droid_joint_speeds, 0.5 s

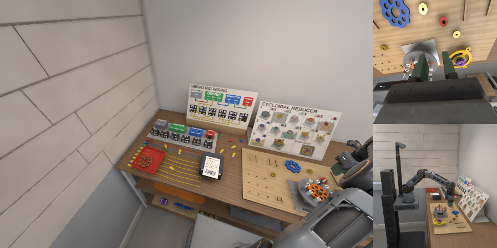R joints 41 44 65 0 71 -40, 494 -372 160, 0 1 -100, -1 -100 -1, 33. Torso joints 463. Base. Head 18 42. Camera 19 192 697, 71 23 -67, 31 -95 0

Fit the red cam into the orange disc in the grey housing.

[0.00, 0.58, -0.57, 0.01, -0.01, -0.58, 0.65, 0.000, 0.000, 0.000, 0.000, 0.00, 0.00]
